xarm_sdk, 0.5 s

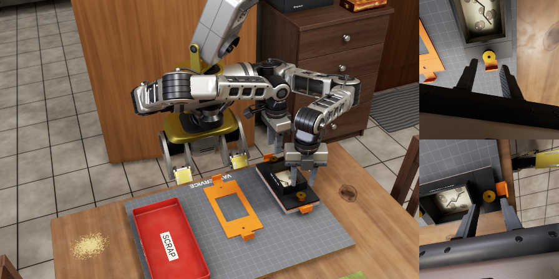R 311 123 115, 0 0 -100, -100 -2 0, 40. L 491 128 114, 0 0 -100, 36 93 0, 40. Base. Camera 1303 -369 968, -77 22 -60, 31 95 -5
right.set_servo_cartesian([310.8, 122.6, 114.9, 180.0, 0.1, -89.0])
right.set_gripper_position(309)
left.set_servo_cartesian([490.7, 127.9, 114.5, -179.9, 0.2, 159.1])
left.set_gripper_position(308)
base.move(0.0, 0.0, 0.0)

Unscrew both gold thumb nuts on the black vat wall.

right.set_servo_cartesian([310.6, 122.8, 115.3, 179.9, 0.0, -148.1])
left.set_servo_cartesian([490.3, 127.8, 114.7, -179.9, 0.2, 140.2])
